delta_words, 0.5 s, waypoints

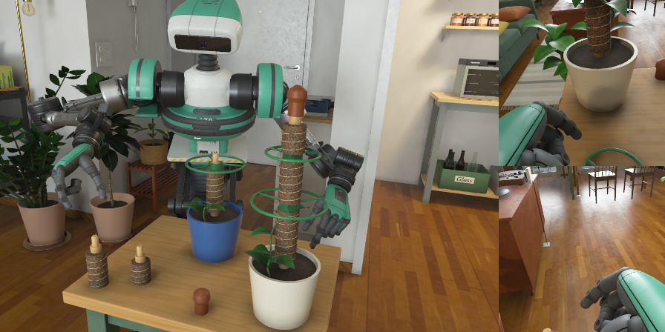R -348 338 787, 47 77 -43, -66 -1 -75, 43, tips 15 7 125, 15 86 126, 6 44 74, -10 41 66, -22 39 60. L 165 436 847, -49 87 -4, -6 2 100, 49, tips 15 -3 124, 15 -91 126, 6 -43 74, -10 -40 66, -22 -39 59. Base. Camera 516, 1 30 95, 100 -4 0

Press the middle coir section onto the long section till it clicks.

R left 3 down 31 near 19 cw 2 tipright 1 open 1t500500500i500500500m500500500r500500500l500499499 L right 0 close 1t500500500i500500500m500500500r500500500l500500500 B500500500
